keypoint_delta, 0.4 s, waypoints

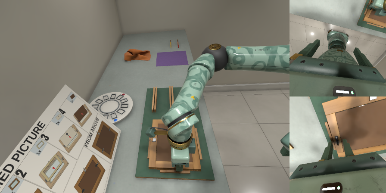R 51 527 288, 0 100 1, 10 -1 99, 32. L 210 276 100, 0 100 0, 9 0 100, 110. Base. Camera 572, -8 63 77, 99 12 0

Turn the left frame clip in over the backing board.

R501504500503500533496500469 L500500500 B500500500
